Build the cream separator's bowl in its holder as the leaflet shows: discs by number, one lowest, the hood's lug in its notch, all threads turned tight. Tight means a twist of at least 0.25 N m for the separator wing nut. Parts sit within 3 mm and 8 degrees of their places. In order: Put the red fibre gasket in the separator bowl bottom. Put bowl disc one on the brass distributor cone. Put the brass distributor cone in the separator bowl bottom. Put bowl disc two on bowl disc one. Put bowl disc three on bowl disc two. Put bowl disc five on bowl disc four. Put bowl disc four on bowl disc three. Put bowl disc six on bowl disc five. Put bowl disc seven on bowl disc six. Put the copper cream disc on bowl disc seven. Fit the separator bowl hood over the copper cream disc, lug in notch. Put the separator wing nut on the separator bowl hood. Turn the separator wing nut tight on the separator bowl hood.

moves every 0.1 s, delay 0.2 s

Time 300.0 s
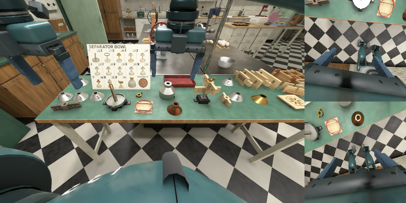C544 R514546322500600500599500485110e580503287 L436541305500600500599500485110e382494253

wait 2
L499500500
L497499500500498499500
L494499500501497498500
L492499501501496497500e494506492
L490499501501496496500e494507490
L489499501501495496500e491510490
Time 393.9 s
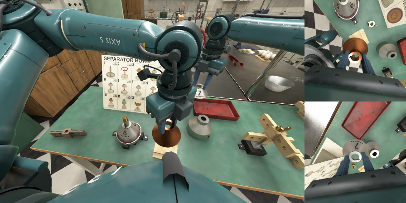C544 R551571345501600500568499427037e597517285 L510570292500600500581500558036e437513313

L494500504500499500500
L486500510500497500500
L477500517500495500500
L469500522500493500500
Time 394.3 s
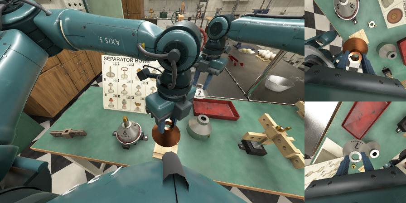C544 R550571345500600500568500427037e597517285 L508570293500600500581500559036e433514313

L462500527500490500500
R499500499 L458500531500488500500
R494500496 L457499532500487500500e456507484
R487500491 L457499531500486501500e460505482
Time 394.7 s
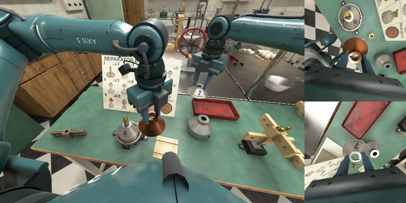C544 R551571345500600500568500427037e597517285 L496570302500600500574500567036e420517311

R477500483 L457499531501486501500
R468500477 L457500532501487500500
R460500474 L457500532500487500500
R456500473 L457499532500487501500
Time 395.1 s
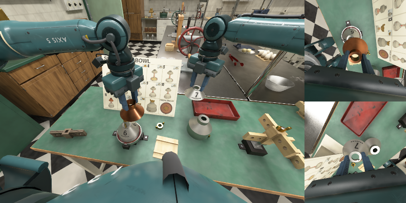C544 R545571341501600500568500427037e596516285 L476569316500600500559500581036e402520303

R454501473e479491508 L457499532500487501500
R452501474e475491509 L458500532500487500500
R451500476e471492510 L458500532501486500500
R451500478e467493510 L459500531501486500500
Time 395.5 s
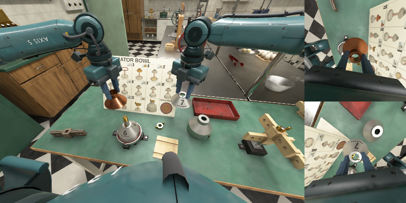C544 R526571329501600500568499427037e589513288 L457570329500600499541501591036e390525295

R450501481 L463499528501487501500
R450501482500501501500 L468499523500488501500
R450500484 L476500519500489500500
R450501486 L482500514501491500500
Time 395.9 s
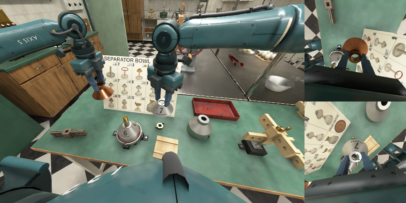C544 R504572319501600500568499427037e574510293 L439570342500600500522500598036e385527291

R455501489e459498502 L488499509501495500500
R461500491 L493499505
R470500494 L497500502
R477500496
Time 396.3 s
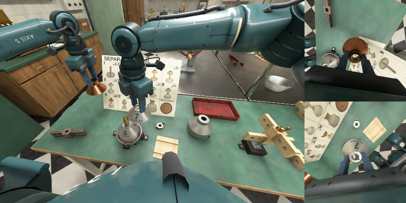C544 R483572312500600499568499426037e556510295 L430570349500600500509500600036e385528290

R485500498
R492500499
R497500499 L501499500
R499500500
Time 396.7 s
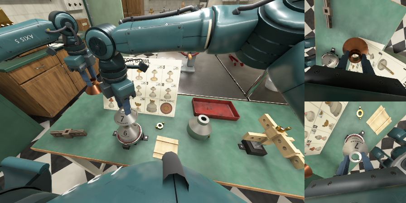C544 R472573310500600499568500426037e546511294 L429570349500600500509500600036e384528290

hold
hold
hold
R500506500
R499514500500499500500
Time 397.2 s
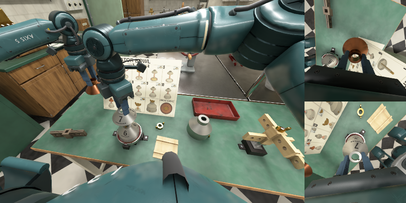C544 R471573310500600500568500426037e545511294 L429570349500600500509500600036e384528290

R499520500
R500523501
R500522500
R501519500
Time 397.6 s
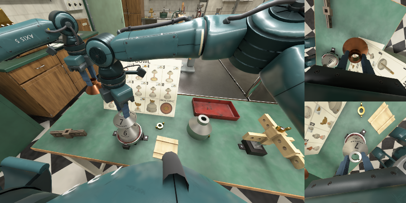C544 R471579310500600500568500427037e545515296 L429570349500600500509500600036e384528290

R500517500e498504501
R500517500
R500517500
R500517500
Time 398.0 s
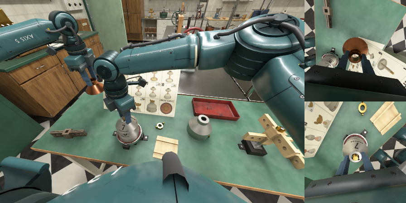C544 R471587310500600500568500427037e544517297 L429570349500600500509500600036e384528290

R500512500
R500507500
hold
hold
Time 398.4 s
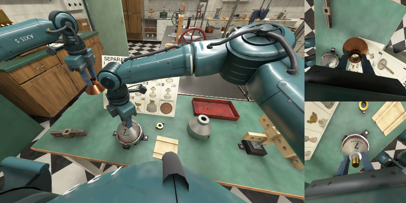C544 R471594310500600500568500427037e543521297 L429570349500600500509500600036e384528290

hold
R500499500500500500540
R500499500500500500540
R500498500500500500540
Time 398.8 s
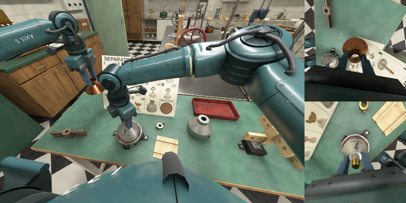C544 R471595310500600500568500427037e543521298 L429570349500600500509500600036e384528290

R501497500500500500539 L501500499
R503492500 L504500495
R508486500500499500500 L510500490
R521483501500496500500 L518500483
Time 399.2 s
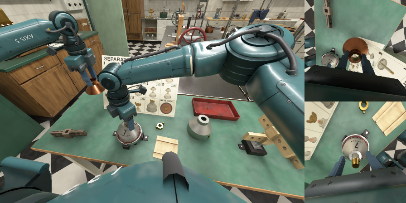C544 R471594310500600500568500427069e544521298 L429570349500600500509500600036e384528290

R535484503500492500500 L525501476499500500500e501494499
R546489504500485500500e544491498 L531502471e502494501
R552494504500479500500e549494496 L535502467499499500500
R554498504500474499500 L536503465
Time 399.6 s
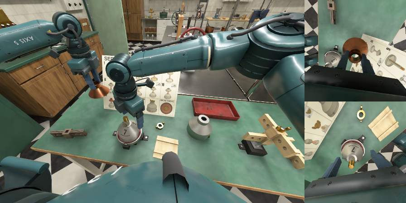C544 R480587311500600500573500431090e553517297 L437570342500600500509500600036e384527289

R555500504499469499500 L535502465
R555501504499467500500 L535502466
R555501505500467500500 L533502467
R555501504500468499500e546505480 L529502471
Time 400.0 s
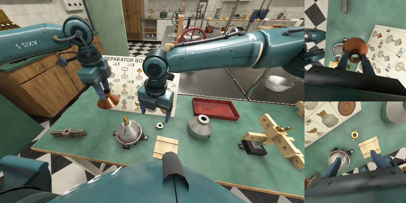C544 R507586314500600500596500471090e582518293 L454571326500600500508500600036e388525293

R554501504500468499500e543505477 L524502476499500500500
R553502505500471499500e540508476 L519501481
R553504505499475499500e537510475 L515501486
R547506503499481500500e531509476 L510500491
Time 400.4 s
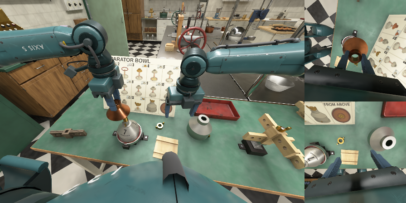C544 R528586316500600501599500513090e597520286 L465572315500600500508500600036e393523297

R539507503500488500500 L505500495
R530510503500493499500
R520513502
R510511501
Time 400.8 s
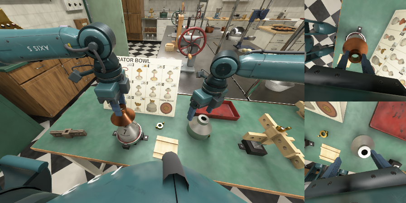C544 R549588318500600500591500541090e611524276 L470572311500600500508500600036e396522299

R504506500
R501503500
hold
hold
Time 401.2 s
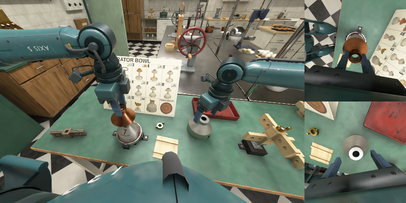C544 R554592318500600500590500544090e614527273 L470572311500600500508500600036e396522299

hold
R500510502500500500460 L501507501
R500519503500500501460 L502515502500501500500
R501516502500500501460 L501523502e500506502
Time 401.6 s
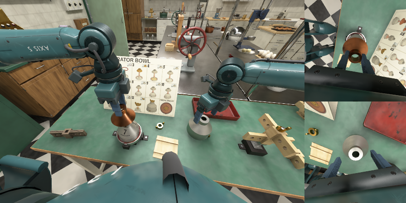C544 R555593319500600500590499544090e614527273 L470573311500600500508500600036e396522299

R501507501500500500460 L501527501
R500502500500500500460 L500526500
R499501500500500500460 L500522500
R500500500500500500460 L500518500
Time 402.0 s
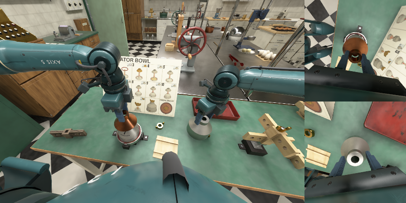C544 R555599319500600500590500544058e614530274 L471583311500600500509500600036e396525300

R500500499500500500460 L500517500
R500500499500500500490 L499513500
R500499500500500500490 L499508500
R500493500500500500490
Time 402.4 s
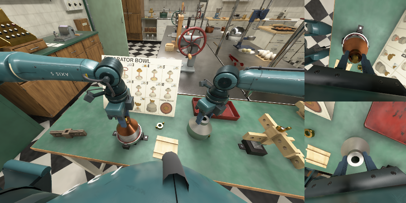C544 R555599319500600500590500543046e614530274 L471592311500600500509500600036e396529301

R500487500
R499481500
R500480500
R500485500
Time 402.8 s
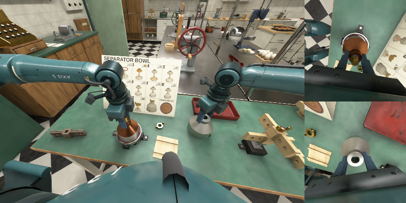C544 R555594319500600500590500544046e614528274 L471593311500600500509500600036e396530302

R500491501e499493499
R500496500 L500500500
hold
hold
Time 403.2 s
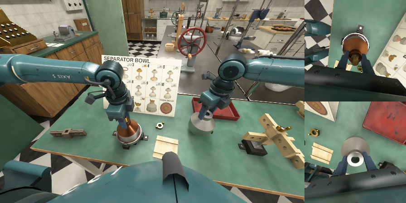C544 R555590319500600500590500543046e614526273 L471593311500600500509500600036e396530302

hold
R500492500500501500500 L499500500500500500540
R500483500500503500500 L499499500500500500540
R499471500501506499500 L500498500500500500538
R497463500500509499500 L500497500
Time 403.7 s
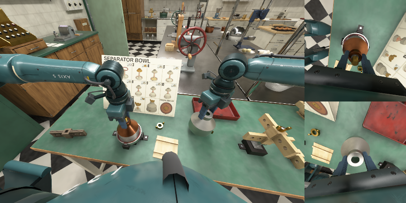C544 R555589319500600500590500543046e614525273 L471593311500600500509500600041e396530302

R492456500500513500500 L498492500
R485453499500515500500e489475502 L494487502
R473457498501516500500e482473507 L483483507
R462466497501516500500e475476513 L471482512
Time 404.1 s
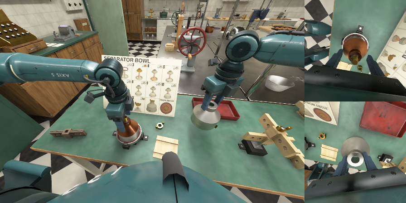C544 R553574319500600500595500530046e613519272 L470591312500600500509500600078e396529301

R455478496500516500500e469480517 L461486518
R451488496500516500500e465482518 L455491523501500500500
R449495496500516500500e463485519 L457493529
R448499495500516500500e461488518 L461494535
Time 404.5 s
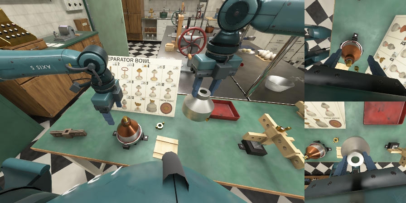C544 R535559317500600500600500502046e598507279 L456584318500600500509500600079e384529290

R448500496500516501500e459489516 L466495540
R449500496501516500500e457490513 L471495541
R448500495501516500500e455491511 L477495538
R448501495500516500500e454493508 L482496534
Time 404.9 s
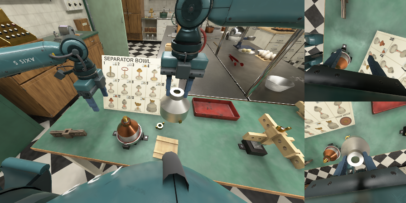C544 R515559315500600500598500481046e584503285 L441581331500600500509500600079e381531286

R449500496500516501500e453495506 L486497528
R452500496501515501500e455497503 L490498521501500500500
R457500496501512500500e459499501 L494498514
R463500497500509500500e464501500 L497499508
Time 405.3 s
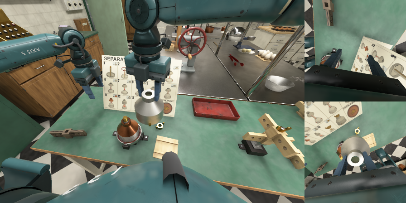C544 R492559313501600500590499457046e564500289 L432579346500600499509501600079e383530289

R471499498500505501500e472501499
R478499498
R486499498500501500500
R493499499 L500499500
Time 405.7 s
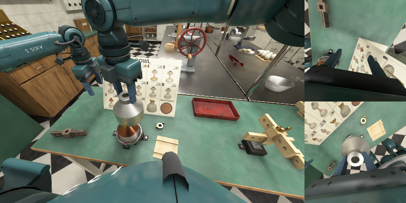C544 R474560311500600500583500445046e546500289 L430579350500600500509500600079e384530290

R497499500
hold
hold
hold
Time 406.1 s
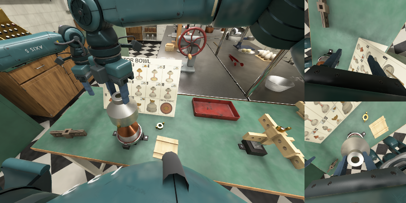C544 R471560311500600500583499444046e543501289 L430579350500600500509500600079e384530290

R500505500500499500500
R500512500
R499520499
R499527499
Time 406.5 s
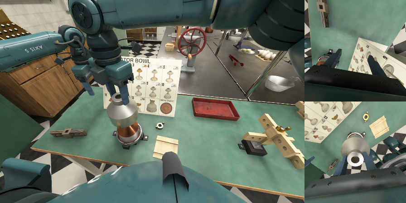C544 R471562311500600500583500445046e543501289 L430579350500600500509500600079e384530290

R500530500e499510505
R501531500e499510505
R500529499e499511505
R500527499e498512505
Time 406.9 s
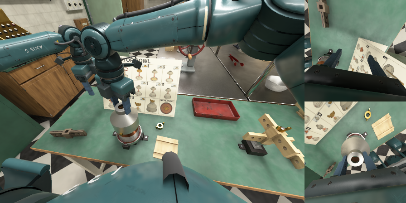C544 R471576311500600500583500445046e543507292 L430579350500600500509500600079e384530290

R500522500e498510504
R500517500e498506502
R500510499
R501504500
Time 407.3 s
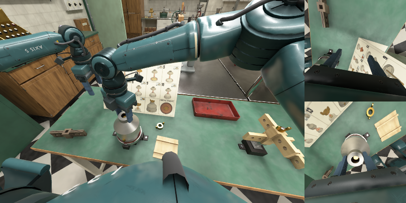C544 R471585311500600500583500445046e542511294 L430579350500600500509500600079e384530290

R500501500
hold
R500499500
hold
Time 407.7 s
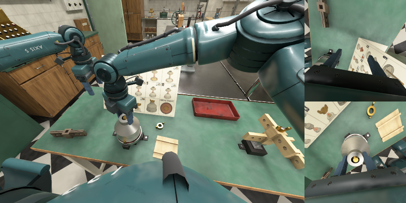C544 R471588310500600500583500445046e542512294 L430579350500600500509500600079e384530290

hold
R500501500
R500504500
R500506500
R500506500
R500504500
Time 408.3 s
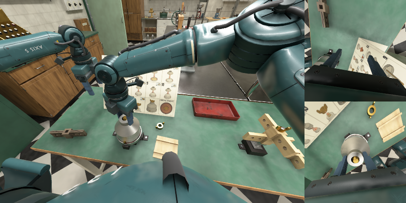C544 R471589311500600500583500445046e541512294 L430579350500600500509500600079e384530290

R500503500
hold
hold
hold
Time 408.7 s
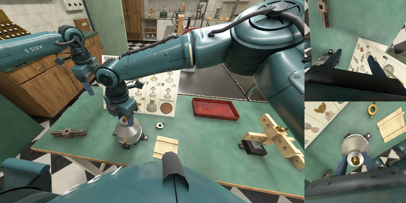C544 R471591311500600500583500445046e541514295 L430579350500600500509500600079e384530290

R500500500500500500520
R500499500
hold
R501497500
R501492500
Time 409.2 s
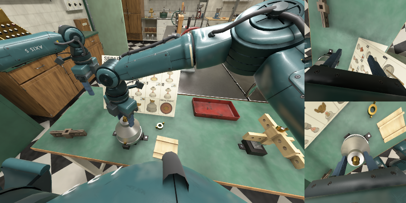C544 R471591311500600500583500445060e541514295 L430579350500600500509500600079e384530290

R502485499
R508477498
R515470497 L501500500
R528471495e530478493 L508501497
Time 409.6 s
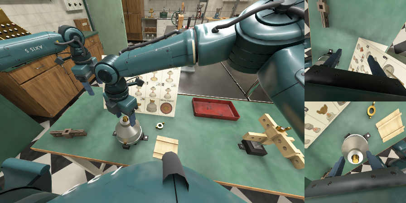C544 R471588311500600500583500445066e542512294 L430579350500600500509500600079e384530290

R540477493500500500500 L516501494
R548487492 L527502491500498500500
R550495491 L537504487500496500500
R551501491e548494489 L545505484499493500500
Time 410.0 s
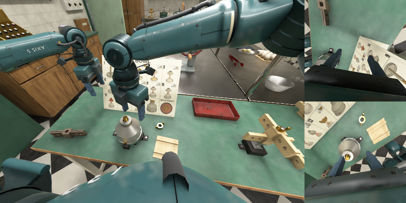C544 R483576309500600501583500445066e555504292 L433579349500600500509500600079e385530291

R551504490e547496486 L549505482499491500500e521493518
R551504490e547500484 L551505481500489500500e524492519
R550504491e547503481 L551505481500486500500e526494521
R550504491e546505478 L551504482499485500500e530495521
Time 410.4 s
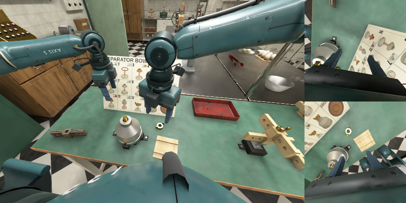C544 R505575305500600501583501445066e577501287 L452581342500600500499500600079e392528298

R550504491e545506475 L551505482499486499500e534495520
R551504491e544508472 L551505482499486499500
R550503491e543511469 L550507482500485500500
R548503491e540513466 L549513483500485500500
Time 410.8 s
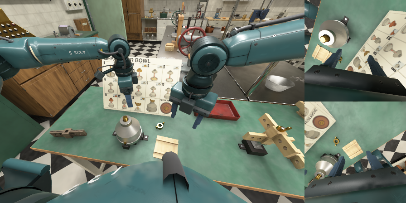C544 R528577301500600501583501445066e597503277 L475583335500600500478500598079e405525307

R546504491499500500500e536515465 L546520484499486500500
R541503493e529515468 L539529486499487499500
R535502494 L531537489500489499500
R527502495 L520540493500492500500
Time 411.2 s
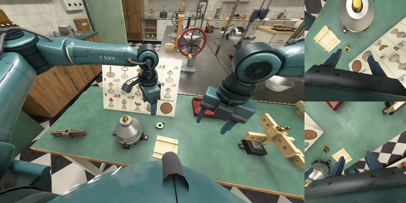C544 R549578298499600500583501445066e615509263 L497589327499600500457500590079e424525314

R520501496 L511538496500495500500
R513501498 L505531498500497499500
R507501499 L502524499
R503500500 L500515500
